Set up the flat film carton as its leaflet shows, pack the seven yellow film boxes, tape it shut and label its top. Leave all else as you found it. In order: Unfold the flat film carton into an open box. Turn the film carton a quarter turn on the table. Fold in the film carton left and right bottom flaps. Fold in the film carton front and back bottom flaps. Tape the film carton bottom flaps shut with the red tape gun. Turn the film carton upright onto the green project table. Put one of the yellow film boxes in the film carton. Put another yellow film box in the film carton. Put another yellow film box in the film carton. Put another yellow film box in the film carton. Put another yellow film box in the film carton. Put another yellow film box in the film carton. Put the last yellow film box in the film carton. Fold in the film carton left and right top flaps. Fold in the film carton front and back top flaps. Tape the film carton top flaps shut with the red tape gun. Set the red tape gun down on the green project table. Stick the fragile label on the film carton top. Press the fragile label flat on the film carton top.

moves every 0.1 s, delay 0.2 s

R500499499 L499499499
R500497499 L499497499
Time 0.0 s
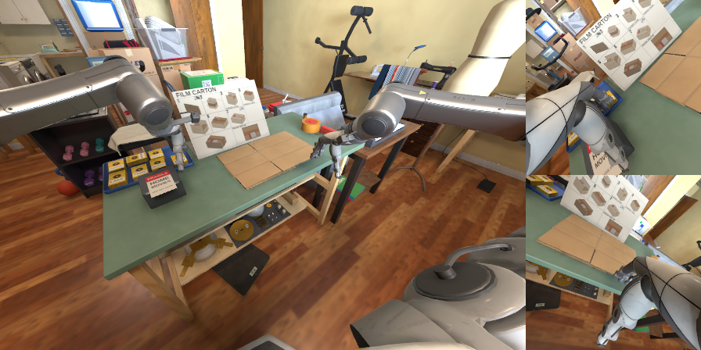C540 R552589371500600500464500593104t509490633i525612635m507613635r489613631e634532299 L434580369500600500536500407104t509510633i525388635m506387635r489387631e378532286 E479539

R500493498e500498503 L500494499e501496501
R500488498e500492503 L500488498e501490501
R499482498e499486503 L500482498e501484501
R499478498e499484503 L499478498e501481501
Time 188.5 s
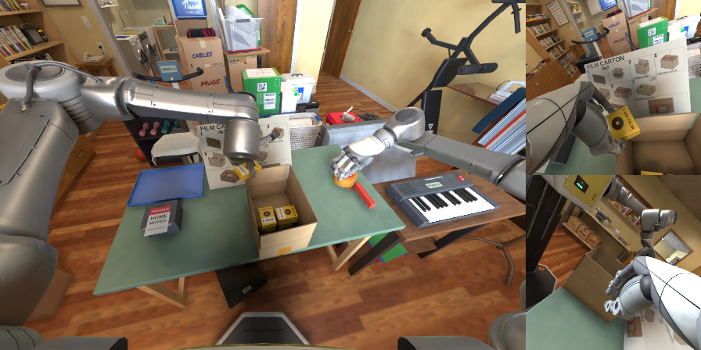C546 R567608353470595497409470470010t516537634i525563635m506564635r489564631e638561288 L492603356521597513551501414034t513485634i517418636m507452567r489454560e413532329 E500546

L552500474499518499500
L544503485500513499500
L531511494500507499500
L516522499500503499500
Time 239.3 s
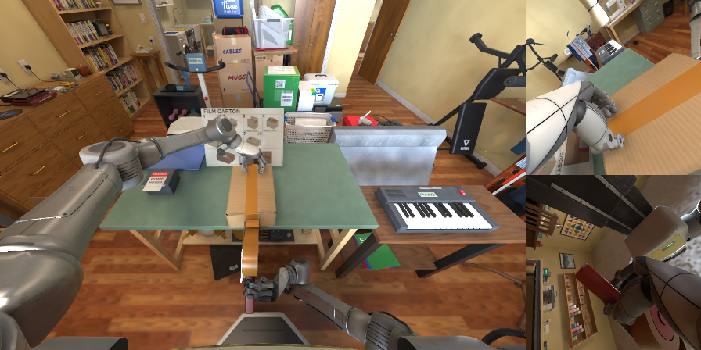C546 R487675286400492506502425434016t515531634i527563635m506563635r489562630e575646249 L488637389501600499400501496043t514476633i525417635m507418635r489416631e410572327 E500546

R500503511483500499500t503544480i494476489m500490496r499493497
R500504509487500499500t503544479i495478489r499490496
R499506506492501499500t503545479i495480490m499488495
R500508505t504545479m498488495
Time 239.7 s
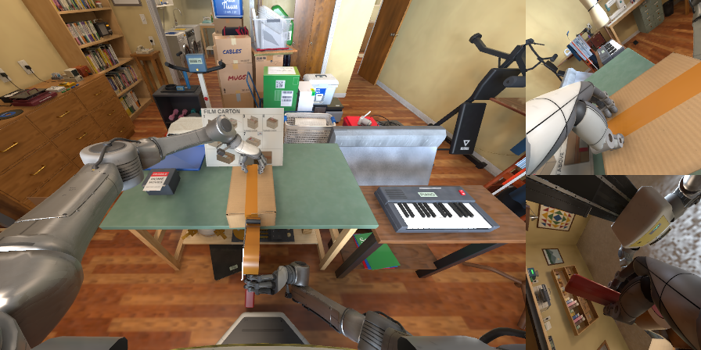C546 R486677290400495506502413451016t515529635i527559634m508565636r490569632e572647250 L488637389501600499400501496043t514476633i525417635m507418635r489416631e410572327 E500546

R500510503t504546479r499487495
R500510503t504546479
R500510502496500500500t504546478m499489495r499488495
R500510503t504546479
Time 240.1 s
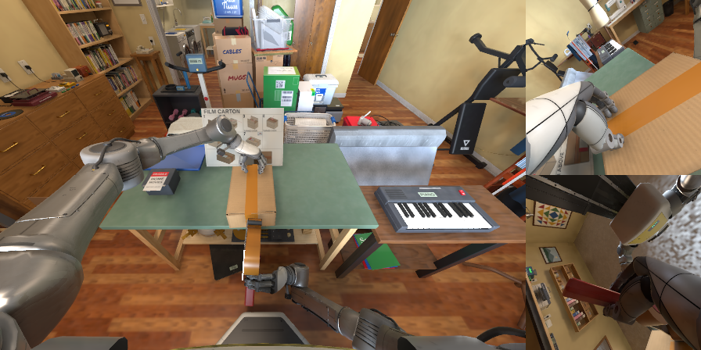C546 R486681290400495507501413452017t515529635i521559634m507564636r490569632e569647252 L488637389501600499400501496043t514476633i525417635m507418635r489416631e410572327 E500546

R500510503t504546479r499489496
R499510503t504546479r499490496
R500509502t504546479
R500507502t504546479
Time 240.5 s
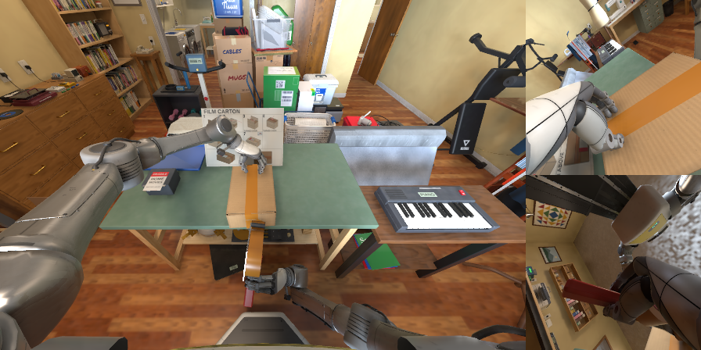C546 R486685291400494508501412452017t515529635i521560634m507564636r490569631e564646255 L488637389501600499400501496043t514476633i525417635m507418635r489416631e410572327 E500546

R500501498497499499500t504546479r499490497
R500493491498499499500t503546479
R502484484499499499500t503546479
R503477478500500500500t503546479m499490496
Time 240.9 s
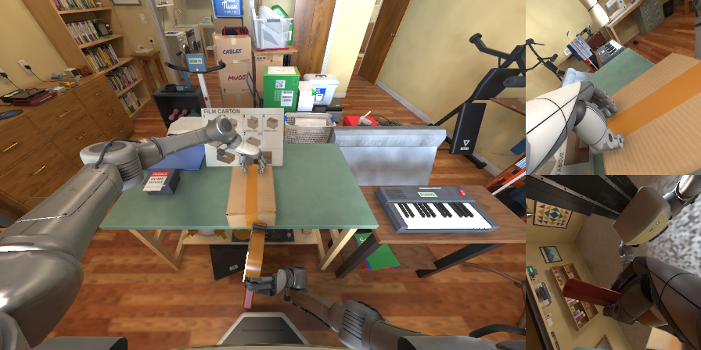C546 R486686289400495508501412452017t515529635i521560634m507564635r489568630e564647254 L488637389501600499400501496043t514476633i525417635m507418635r489416631e410572327 E500546

R503473474501500500500t503546479i500479490
R503472472501500500500t503545479i500477489
R502469474497499500500t503544479
R502462478489500500500t503545479i496479490
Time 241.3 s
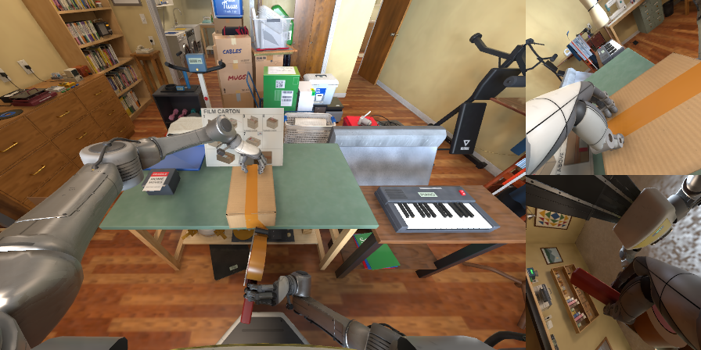C546 R487676279400496508500413451016t515530635i526561635m506563635r488563629e577647240 L488637389501600499400501496043t514476633i525417635m507418635r489416631e410572327 E500546

R501456482481500500500t503545479i495480491
R501453484476500501500t503545479i496479490
R502451487474500501500t502544479i498476488m500492497r500498500
R502450491474500500500t503544479i495478490e514488456
